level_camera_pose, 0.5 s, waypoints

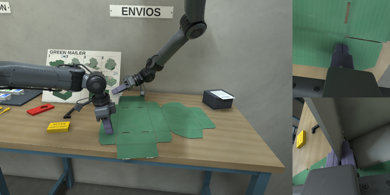R -164 370 958, -87 42 -26, -2 50 86, 8. L -138 418 648, 17 98 3, 9 1 -100, 0. Base. Camera 435, 1 38 92, 100 -3 0
R459592490413542474498550586008 L465604412517598503509501400000 B500500500

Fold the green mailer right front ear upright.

R459592491412542480504551586000 L466607412518598502509500400005
